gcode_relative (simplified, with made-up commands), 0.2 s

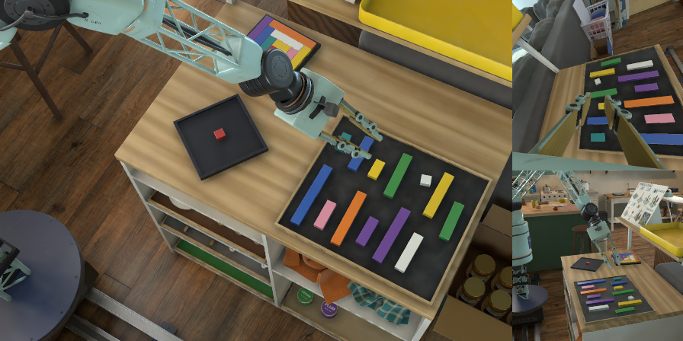R 645 -924 945, 27 -58 -77, -91 11 -40, 36. Base. Camera -67 -1173 2293, 35 29 -89, 51 -86 -8

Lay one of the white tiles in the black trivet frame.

G91 G1 X10.2 Y-29.9 Z-15.7 A-3.4 B5.6 C4.8 S35.6
